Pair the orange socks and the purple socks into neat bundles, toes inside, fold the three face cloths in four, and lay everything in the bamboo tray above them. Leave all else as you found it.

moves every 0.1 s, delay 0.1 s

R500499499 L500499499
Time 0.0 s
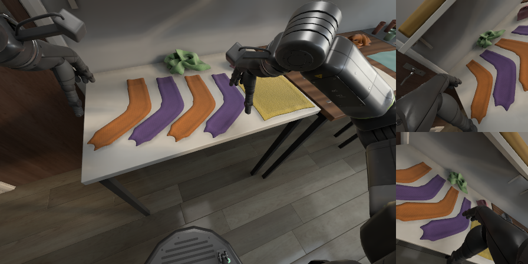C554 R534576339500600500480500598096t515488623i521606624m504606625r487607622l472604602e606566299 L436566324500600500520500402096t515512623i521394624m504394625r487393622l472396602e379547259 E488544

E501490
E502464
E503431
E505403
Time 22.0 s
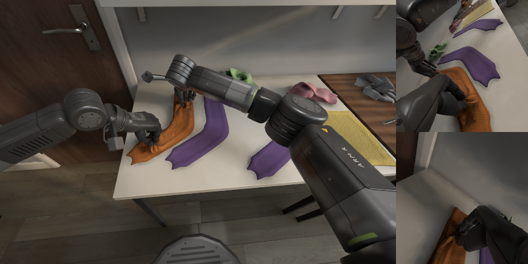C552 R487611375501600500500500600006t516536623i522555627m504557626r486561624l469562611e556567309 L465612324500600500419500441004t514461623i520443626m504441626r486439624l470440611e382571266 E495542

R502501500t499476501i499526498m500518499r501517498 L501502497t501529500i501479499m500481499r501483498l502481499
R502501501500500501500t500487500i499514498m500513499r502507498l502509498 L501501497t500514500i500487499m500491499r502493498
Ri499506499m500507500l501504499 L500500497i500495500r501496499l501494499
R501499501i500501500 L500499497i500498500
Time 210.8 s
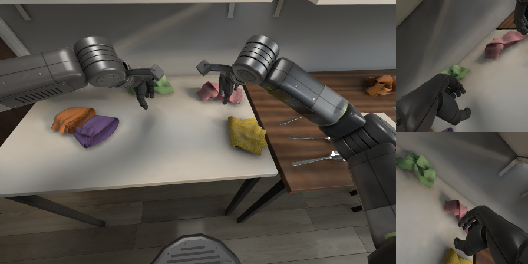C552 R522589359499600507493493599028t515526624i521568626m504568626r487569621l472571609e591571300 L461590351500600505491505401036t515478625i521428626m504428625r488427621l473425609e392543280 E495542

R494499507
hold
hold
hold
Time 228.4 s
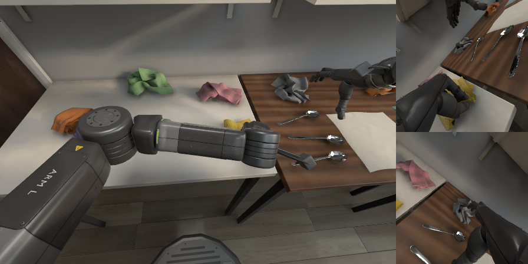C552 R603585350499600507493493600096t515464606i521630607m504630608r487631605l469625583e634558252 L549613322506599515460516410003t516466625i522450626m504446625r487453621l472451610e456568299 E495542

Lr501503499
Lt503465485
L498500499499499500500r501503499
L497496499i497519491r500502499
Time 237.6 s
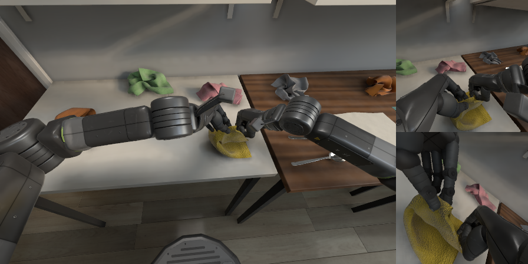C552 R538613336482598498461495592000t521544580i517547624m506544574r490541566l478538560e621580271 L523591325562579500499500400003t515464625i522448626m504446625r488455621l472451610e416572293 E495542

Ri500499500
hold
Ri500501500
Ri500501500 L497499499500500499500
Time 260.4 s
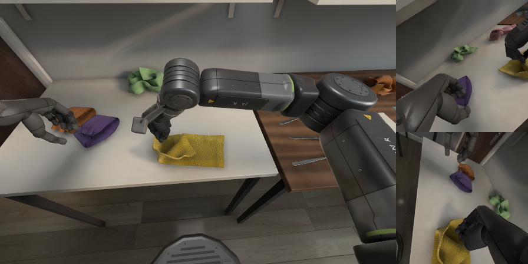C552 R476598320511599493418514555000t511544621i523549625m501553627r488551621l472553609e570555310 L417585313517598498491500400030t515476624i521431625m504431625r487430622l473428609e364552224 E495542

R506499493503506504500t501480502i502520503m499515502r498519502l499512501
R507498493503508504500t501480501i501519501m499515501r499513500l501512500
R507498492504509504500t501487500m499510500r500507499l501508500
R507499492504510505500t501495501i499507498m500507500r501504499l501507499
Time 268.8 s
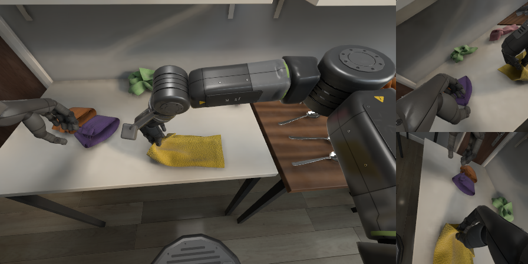C552 R471601318511599492417514554000t516539625i521551626m506548626r487547622l472549609e565545310 L417585313517598498491500400030t515476624i521431625m504431625r487430622l473428609e364552225 E495542

R499500500499497496500e492510501
R497503499497496494500
R496503500496495492500
R495504499496493491500
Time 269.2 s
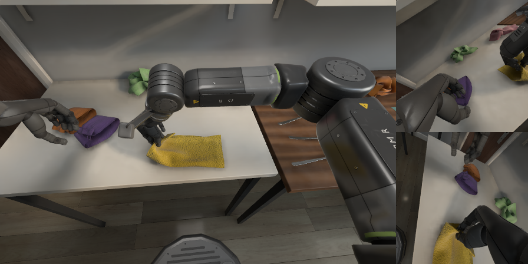C552 R470602318519598489416522550000t516539625i521551626m506548626r487547622l472549609e561547311 L417585313517598498491500400030t515476624i521431625m504431625r487430622l473428609e364552225 E495542

R495505499496492490500
R494505499496492489500
R494506499496492489500
R494506499496492489500e471507498
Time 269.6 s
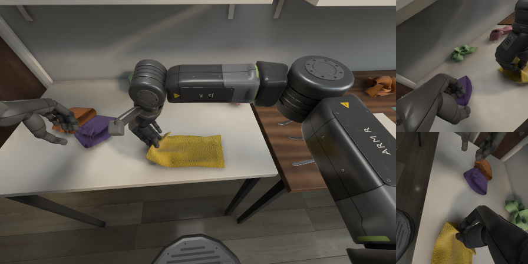C552 R468604318534593487415537539000t516539625i521551626m506548626r487547622l472549609e551547311 L417585313517598498491500400030t515476624i521431625m504431625r487430622l473428609e364552225 E495542

R495506499495492489500
R495506499495492489500
R495505499496493490500
R495505498497494491500e473508495
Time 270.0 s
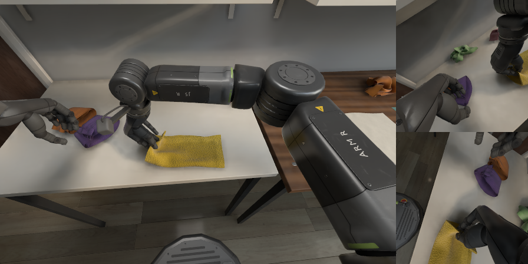C552 R466607318549586485418551527000t516539625i521551626m506548626r487547622l472549609e540549309 L417585313517598498491500400030t515476624i521431625m504431625r487430622l473428609e364552225 E495542

R496503498498495492500e478522494
R499502499499497494500e484529495
R501501499499499497500
hold
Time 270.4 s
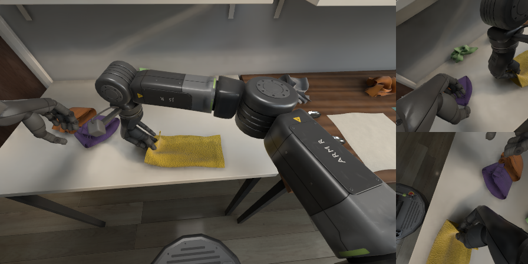C552 R466608318557581485422559522000t516539625i521551626m506548626r487547622l472549609e534557307 L417585313517598498491500400030t515476624i521431625m504431625r487430622l473428609e365552225 E495542

hold
hold
hold
hold
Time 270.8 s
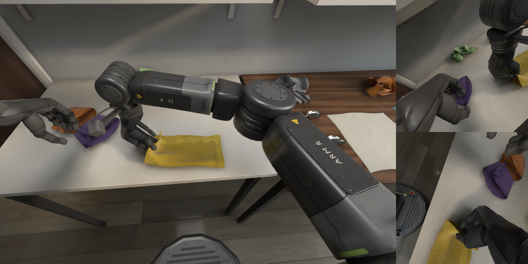C552 R466608318557581485422559522000t516539625i521551626m506548626r487547622l472549609e534557307 L417585313517598498491500400030t515476624i521431625m504431625r487430622l473428609e364552225 E495542

R499500502500501501500t503529487i498483493m499491495r500501500l500501500e499495500
R498501504500502502500t501515493i499496498m499501497r500507500l499507501e499489500
R498500505500504503500t500495499i500509500m499515500r500517500l499515501e501490500
R498500504500504504500t500485500i501516500m501519500r500519501l500521500
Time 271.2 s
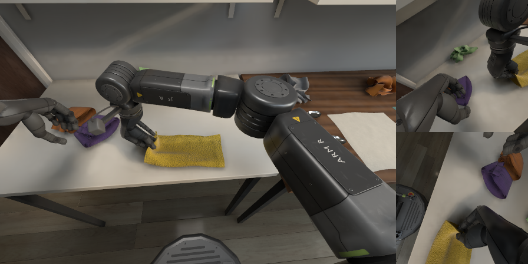C552 R465608319555582484421557524000t515539624i521554627m504553625r487554622l471555610e534554307 L417585313517598498491500400030t515476624i521431625m504431625r487430622l473428609e365552225 E495542

R500500502500503503500t500483500i500517499m500515500r501512500l501515500
Rt500487501i500513499m500510500r500509500
Rt500496500i500505499m500504500r500505499l501503500
hold
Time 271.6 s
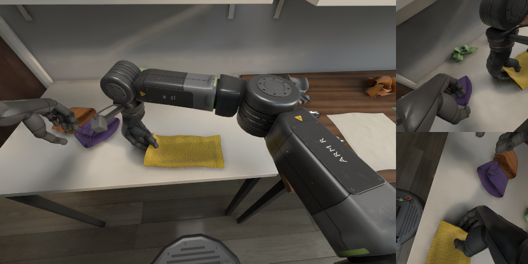C552 R464609320552583482421555526032t515523624i521570625m504569625r487569622l472570610e535555308 L417585313517598498491500400030t515476624i521431625m504431625r487430622l473428609e364552225 E495542

Ri500499500
hold
hold
R496498500501501501500
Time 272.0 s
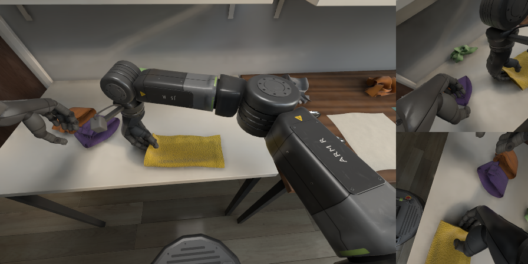C552 R464609320552583482421555526031t515524624i521569625m504569625r487570621l473571610e535555308 L417585313517598498491500400030t515476624i521431625m504431625r487430622l473428609e364552225 E495542

R491498501502502503500
R487498501502503505500
R486497501502503506500
R488496501503504507500
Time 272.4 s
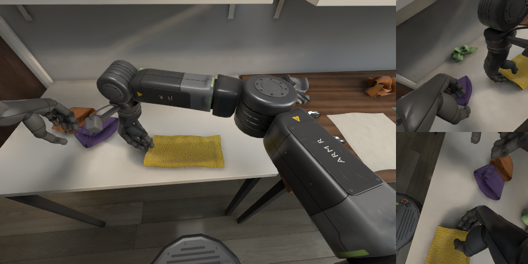C552 R459609320547587482419550530031t515524624i521569625m504569625r487570621l473571610e534555307 L417585313517598498491500400030t515476624i521431625m504431625r487430622l473428609e364552225 E495542

R491495500504505507500
R493492500504506508500
R494488499504507509500
R496485498505507510500
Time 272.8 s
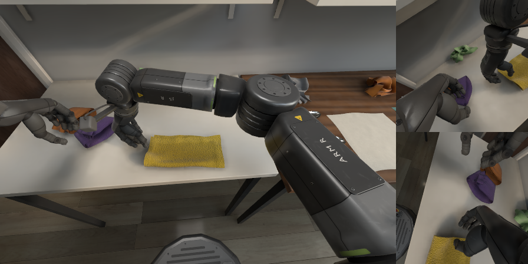C552 R455606321536592484417540538031t515524624i521569625m504569625r487570621l473571610e536554308 L417585313517598498491500400030t515476624i521431625m504431625r487430622l473428609e365552225 E495542

R498484497505507510500
R500485498504507508500
R500486498503506507500e511490502
R500491498e506491501
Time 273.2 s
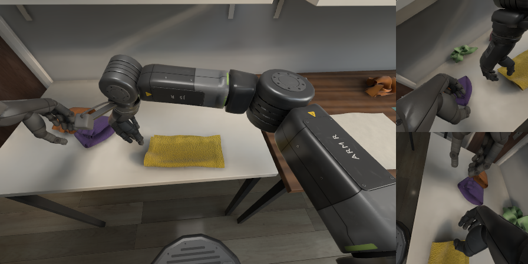C552 R454601320524596487417528548031t515524624i521569625m504569625r487570621l473571610e542552309 L417585313517598498491500400030t515476624i521431625m504431625r487430622l473428609e364552225 E495542

R501495498501501502500
hold
hold
hold
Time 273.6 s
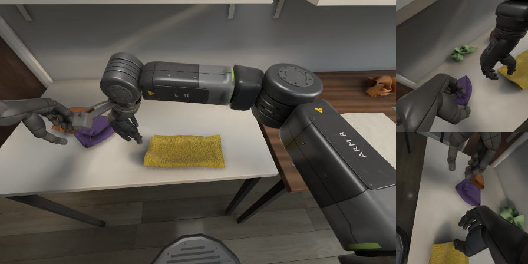C552 R454600320522597487417526549031t515524624i521569625m504569625r487570621l473571610e543550309 L417585313517598498491500400030t515476624i521431625m504431625r487430622l473428609e364552225 E495542

R510496500501503502500 L502498499500501501500t500506500i500494500m500494500r500494499l500494500
R518492500503507503500 L503498499500503502500t500507500i500493500m500493500l500493500
R525488500504510505500 L505498500500504502500r500495500
R526488500504510505500 L506498500500504502500
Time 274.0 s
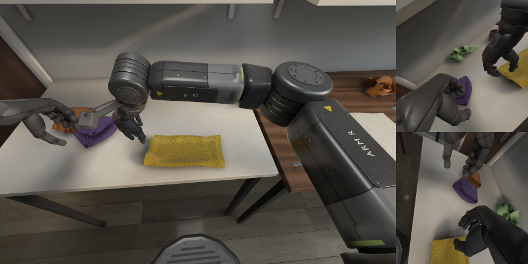C552 R459598320518598489420521556031t515524624i521569625m504569625r487570621l473571610e550549310 L418585313516599498488500401043t515482624i521424625m504424625r487424621l473422609e365552226 E495542

R528487500504511505500 L506498500500504502500
R530487500504511505500 L507499499500505502500
R531486500505511505500 L508499500500506501500
R532487500505511505500 L510499500500507502500
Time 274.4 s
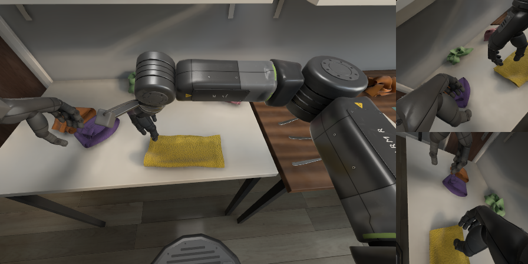C552 R470593321509599493428512569031t515524624i521569625m504569625r487570621l473571610e563547311 L420585313513599497481499402044t515482624i521424625m504424625r487423622l473421609e365553228 E495542

R533487500505511505500 L511498500501507502500
R534488500504511505500 L512498500501508502500
R534490500503510504500 L514498500501508501500
R534492500503509503500 L514499500501509501500
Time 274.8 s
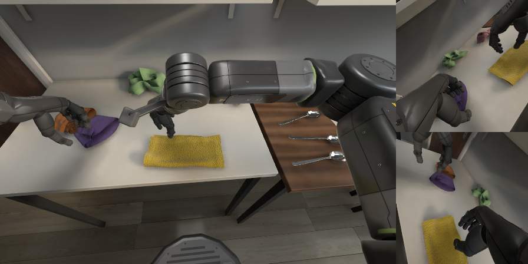C552 R482589321502600498439503579031t515524624i521569625m504569625r487570621l473571610e576545308 L424585314510599496471500404044t515482624i521424625m504424625r487423622l473421609e365553232 E495542

R534494501503508502500 L516499500501509501500
R534495500502507502500 L517499501502510502500
R534496500502506501500 L520500501502512502500e502500513
R534496500502505501500 L524500501502513501500e503499515
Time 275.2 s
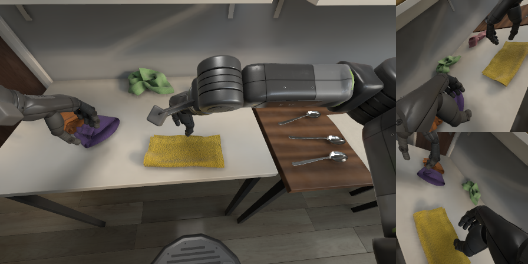C552 R495587322499600501447498585031t515524624i521569625m504569625r487570621l473571610e589545304 L430585314508600497458501409044t515482624i521424625m504424625r487423622l473421609e366554236 E495542

R534496500502504501500 L527500501502514501500
R533496500501504501500 L529501501503515501500
R533498500501504500500 L531502501503516501500
R532497500501504500500 L533502501503517501500
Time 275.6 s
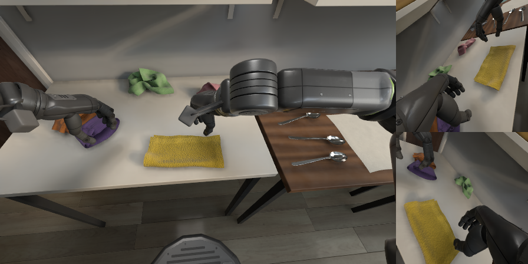C552 R508586322498600504452496588031t515524624i521569625m504569625r487570621l473571610e601546298 L441586315506600499440503420044t515482624i521424625m504424625r487423622l473421609e368555244 E495542

R532497500501504500500 L534502502503518501500
R532497500501504501500 L535503502503518501500
R532498500501503501500 L536503502503517501500
R531499500501503500500 L535504501502517501500e514503529
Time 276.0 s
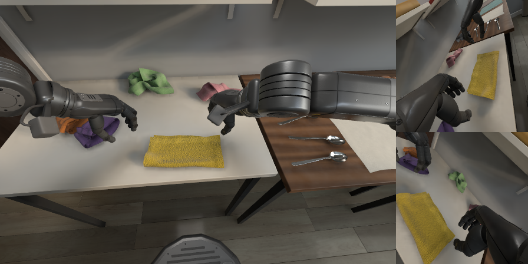C552 R520585323497600505457494590031t515524624i521569625m504569625r487570621l473571610e611547290 L454588316505600501423505437044t515482624i521424625m504424625r487423622l473421609e372557255 E495542

R530499499501503500500 L533504501502516501500e515502528
R529498499502504500500 L532504502502516500500e516503527
R529498498502504501500 L531504502501516500500
R528498498502504501500 L529506502501515500500
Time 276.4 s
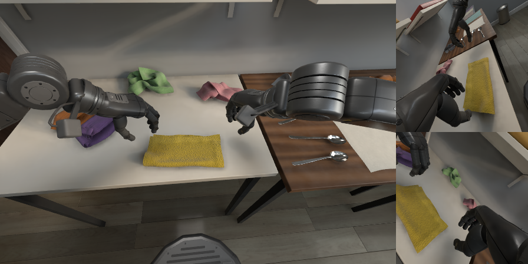C552 R532585322497600508461492592031t515524624i521569625m504569625r487570621l473571610e620548280 L467589317504600503411505456044t515482624i521424625m504424625r487423622l473421609e378558266 E495542

R528499498502503501500 L527509501500514500500
R526499499502503501500 L526511501500513500500
R525499499502503501500 L524513501500513500500
R523499498502503501500 L524515501501513500500
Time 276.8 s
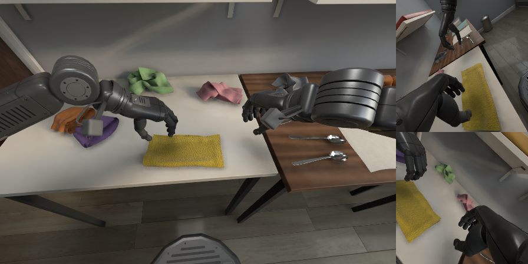C552 R542585322496599510465489593031t515524624i521569625m504569625r487570621l473571610e628549269 L477593318504600502404505473044t515482624i521424625m504424625r487423622l473421609e386561275 E495542

R522499498503503500500 L523517501501512500500
R521499498503503500500 L522517501500511500500
R519499498502503501500 L520517501500511500500
R518499498502503501500 L518516500500510499500
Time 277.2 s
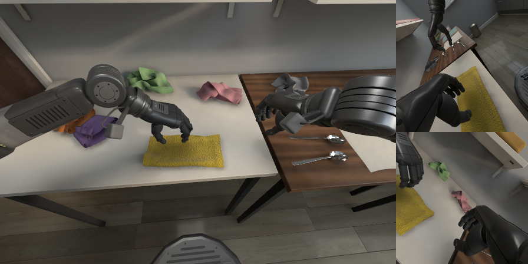C552 R551585322495599514469485594031t515524624i521569625m504569625r487570621l473571610e632550260 L486600319504600501401504489044t515482624i521424625m504424625r487423622l473421609e393565281 E495542

R516499498502502501500 L516514501500509499500
R514499498502502500500 L514513500500508500500
R508499498 L509508500500506500500
R503499499
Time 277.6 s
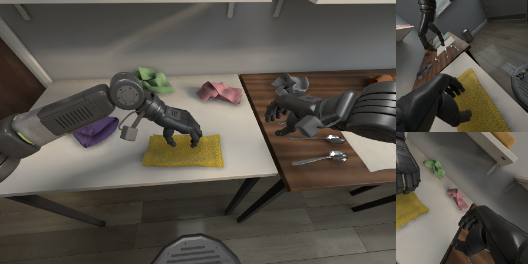C552 R556585322495599516472483594031t515524624i521569625m504569625r487570621l473571610e635551253 L492606319505600500400505500044t515482624i521424625m504424625r487423622l473421609e398569284 E495542

hold
hold
hold
hold
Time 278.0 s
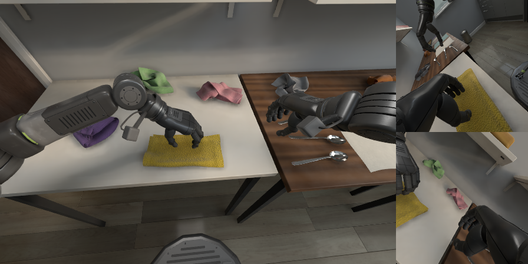C552 R556585322495599516472483594031t515524624i521569625m504569625r487570621l473571610e635551253 L492606319505600500400505500044t515482624i521424625m504424625r487423622l473421609e398569284 E495542

R498498499 L498499499
hold
hold
hold
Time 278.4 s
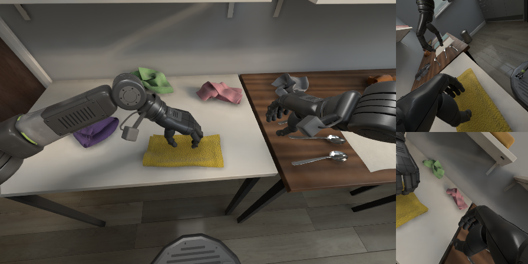C552 R556585322495599516472483594031t515524624i521569625m504569625r487570621l473571610e635551253 L492606319505600500400505500044t515482624i521424625m504424625r487423622l473421609e398569284 E495542

hold
L499503499
L499511499500499501500
L499517498
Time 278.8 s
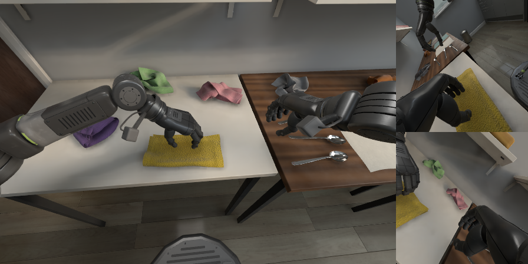C552 R556585322495599516472483594031t515524624i521569625m504569625r487570621l473571610e635551253 L491608319504600500400504500044t515482624i521424625m504424625r487423622l473421609e398570284 E495542

L500517498500500501500
R499499499 L500514499
L500510499
L499508499
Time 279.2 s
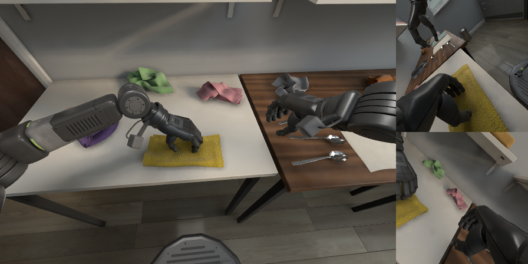C552 R556585322495599516472483594031t515524624i521569625m504569625r487570621l473571610e635551253 L492613319504600500400504500044t515483624i521424625m504424625r487423622l473421609e399573284 E495542

hold
L499505499
L499504499
Li500499501
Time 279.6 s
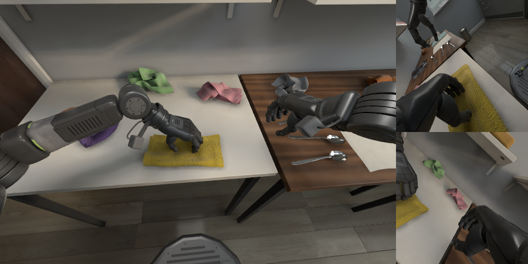C552 R556585322495599516472483594031t515524624i521569625m504569625r487570621l473571610e635551254 L492613319503600501400503500044t515483624i521424625m504424625r487423622l473421609e399573284 E495542

L499503499
Lt499500501m500499501
hold
hold
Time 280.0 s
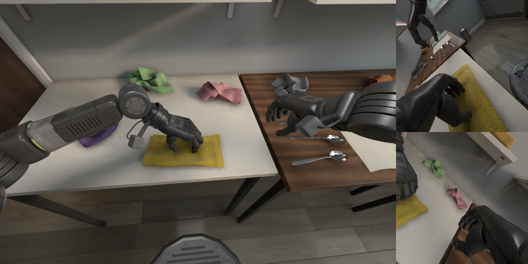C552 R556585322495599516472483594031t515524624i521569625m504569625r487570621l473571610e635551254 L492613319504600500400504500044t515483625i521424626m504424625r487423622l473421609e399573284 E495542

L499503499t500495500i500506500m500505500r500505500l500505500
hold
Lt500494500i500507500m500505500r500506500l500505500
L498503499i500507500m500505500r500506500l500505500
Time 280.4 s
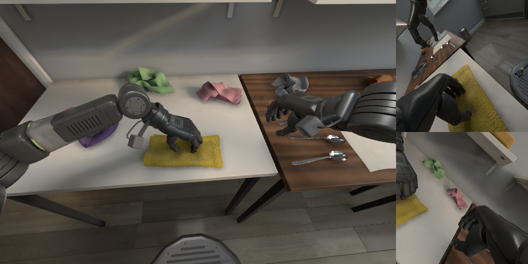C552 R556585322495599516472483594031t515524624i521569625m504569625r487570621l473571610e635551254 L492613319503600500400503500037t515481625i521429626m504429625r487429622l472426609e399573284 E495542

L498502499t500494500i500507500m500505500r500506500l500505500
Lt500494499i500508499m500505500r500506500l500505500
L499503499t500494499i500508499m500505500r500506500l500505500
Lt500494499i500507499m500505500r500506500l500505500
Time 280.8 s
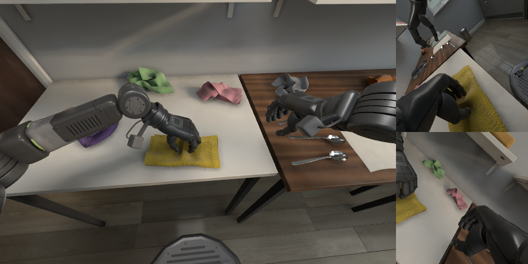C552 R556585322495599516472483594031t515524624i521569625m504569625r487570621l473571610e635551254 L492613319504600500400504500025t515476624i521437626m504435625r487436622l472432609e399573284 E495542

Lt500495500i500506500m500505500r500506500l500505500
Li500505500m500504500r500506500l500505500
Lt500495500i500505500m500504500r500506500l500505500
Lt500494500i500506500m500504501r500506500l500505500
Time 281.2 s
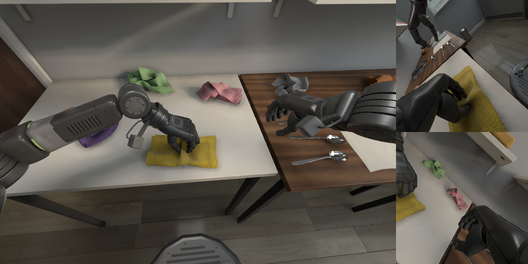C552 R556585322495599516472483594031t515524624i521569625m504569625r487570621l473571610e635551254 L492613319504600501400504500017t515473625i521443626m504440625r487443622l472439609e399573284 E495542

Lt500493500i500507500m500504501r501506499l500505500
Lt500498500i500508499m500505500r501506499l500505500
Li500509497m500506499r500506500l500505500
Li499504499m500506500r500505500l501505500
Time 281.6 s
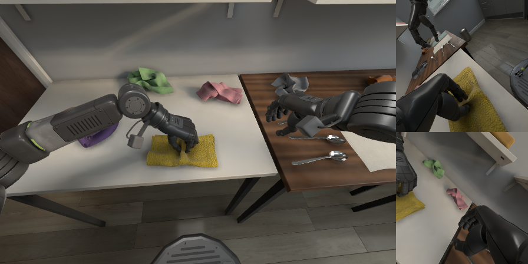C552 R556585322495599516472483594031t515524624i521569625m504569625r487570621l473571610e635551254 L492613319504600501400504500012t515473625i522448626m504445626r488450622l472445609e399573284 E495542

Lm500506500l501505500
Lm500506499l500504500
Lt501489498i500506498m500503498l500503500
L498503499t502477494i499512496m501505497
